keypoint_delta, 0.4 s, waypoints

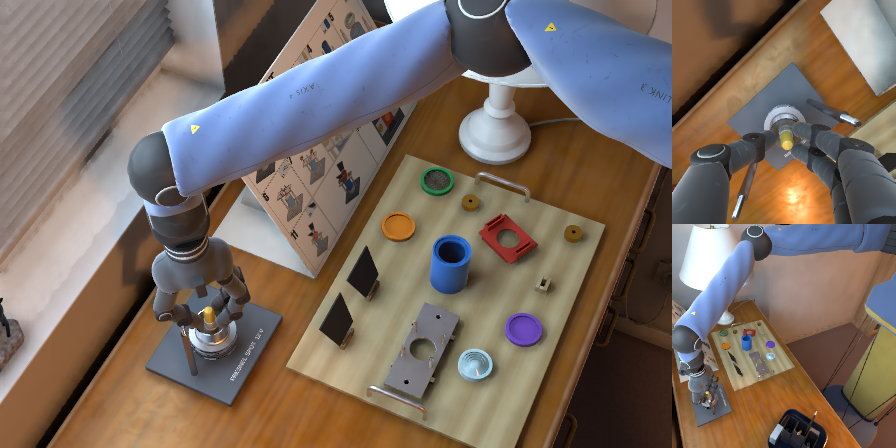R -210 1365 821, 3 100 1, 94 -3 33, 19, tips 0 -21 176, 15 20 178, -15 20 178. Base. Camera 2222, -1 81 58, 100 1 0

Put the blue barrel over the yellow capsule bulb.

R500497501503499501495499498t500501501i500499501m500500501 B500500500
